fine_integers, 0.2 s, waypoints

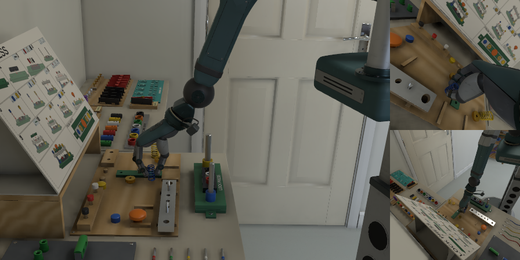R 240 563 36, 0 0 -100, 33 94 0, 12, tips 16 34 124, 24 61 125, 6 61 125. Base. Camera -768 759 558, 89 -27 -37, -28 -96 3
24046,56341,3577,5225,30969,-6,1159,1580,3415,12400,2432,6074,12537,611,6074,12501,0,0,0

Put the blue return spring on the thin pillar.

23648,56063,7555,5224,30972,-10,0,1652,4599,12007,2313,5481,12364,589,5398,12232,5,1,4
